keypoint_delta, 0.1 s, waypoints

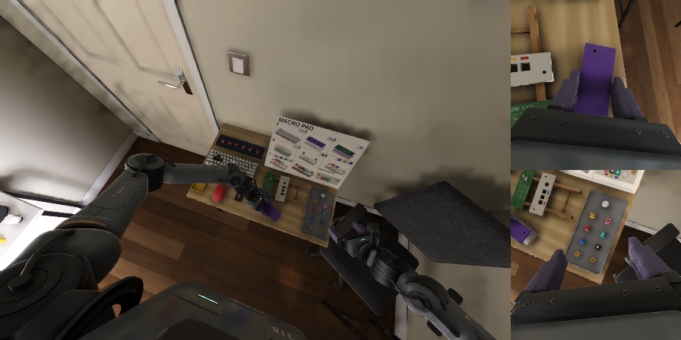R 350 714 31, -11 81 58, 98 0 19, 94. L 61 848 124, 53 77 -36, -56 0 -83, 49. Base. Camera 901, 0 93 36, 100 0 0

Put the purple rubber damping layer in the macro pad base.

R500499501500502497499502499 L500512501505500507494500490 B500500500
